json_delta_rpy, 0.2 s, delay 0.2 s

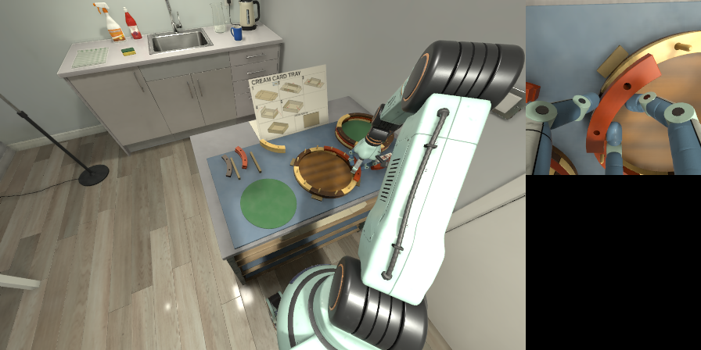R 365 -382 69, 0 1 -100, 52 86 1, 32, tips 0 -25 146, 19 12 146, -20 13 146. Base. Head -22 53. Camera 38 182 696, 56 -23 -80, -37 -93 0

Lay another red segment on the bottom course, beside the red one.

{"arm": {"position": {"x": 0.2, "y": -1.0, "z": -9.8}, "grip": 0.20}}
